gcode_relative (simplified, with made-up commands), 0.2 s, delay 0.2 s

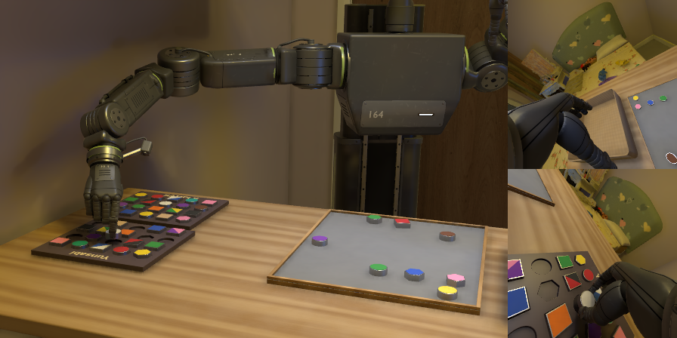R 475 -617 36, 0 0 -100, 99 11 0, 15, tips 13 20 105, 12 58 106, 6 37 56, -8 35 50, -18 34 45. L 510 55 373, 0 0 -100, -100 0 0, 81, tips 13 10 103, 18 -89 104, 3 -90 105, -11 -90 102, -24 -88 86. Base. Camera 1631 -426 415, -97 5 -23, 5 100 1

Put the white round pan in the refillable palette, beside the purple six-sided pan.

T1 G91 G1 X0.0 Y-0.9 Z-3.9 A0.0 B0.1 C0.5 S0.0
T1 M100 (thumb) -1.3 0.5 -0.8
